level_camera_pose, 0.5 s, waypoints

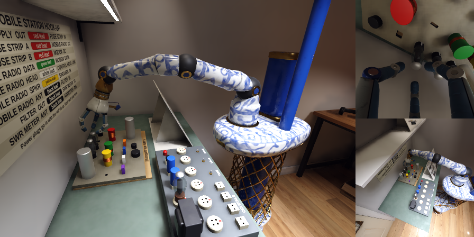R -374 369 711, -34 93 -14, 25 -6 -97, 45, tips 0 -30 147, 26 15 146, -27 15 147. Base. Camera 497, 1 40 92, 100 -3 0
R406592428466593486525494403045t500500500i500500500m500500500 B500500500

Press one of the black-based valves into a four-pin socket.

R407598428465592486525494403044m501500500
